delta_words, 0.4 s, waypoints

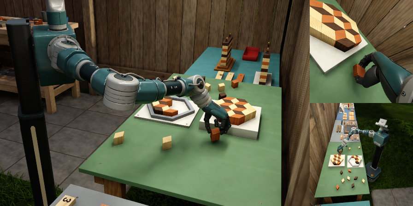R 249 603 1074, 0 100 1, 100 0 0, 30, tips 15 25 124, 23 70 125, 6 70 125, -10 40 63, -21 40 57. Base. Camera 650, 1 41 91, 100 -1 0

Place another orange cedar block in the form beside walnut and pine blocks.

R left 21 up 48 away 44 ccw 15 close 15t501510498i499493499m500494499r500500496l500501497 B500500500
